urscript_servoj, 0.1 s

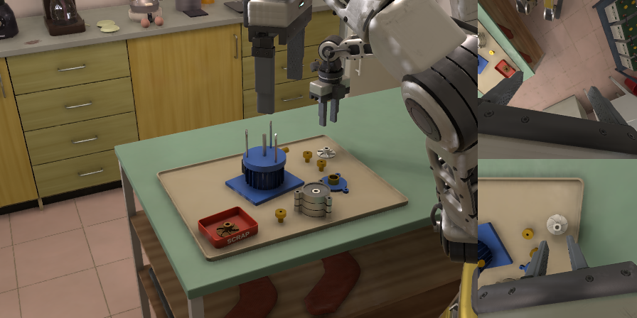R joints 107 74 -119 73 -82 80 29, 432 -536 117, 0 0 -100, -53 -85 0, 31. L joints -10 145 48 81 -34 115 -145, 321 245 530, 0 0 -100, 0 100 0, 110. Torso joints 439. Base. Camera 110 899 804, 34 -81 -49, -93 -37 -3
servoj([1.8711, 1.2838, -2.0715, 1.2685, -1.4236, 1.3958, 0.5056]) # right
rq_move(183) # right
servoj([-0.1685, 2.5376, 0.8345, 1.4116, -0.5851, 2.0115, -2.5384]) # left
rq_move(0) # left
set_torso([0.439])
set_base([0.000, 0.000, 0.0000])

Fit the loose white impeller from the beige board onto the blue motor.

servoj([1.7573, 1.2630, -2.0832, 1.2418, -1.4044, 1.2724, 0.4943]) # right
servoj([-0.1681, 2.5368, 0.8342, 1.4124, -0.5854, 2.0116, -2.5385]) # left
set_base([0.000, 0.000, -0.0001])
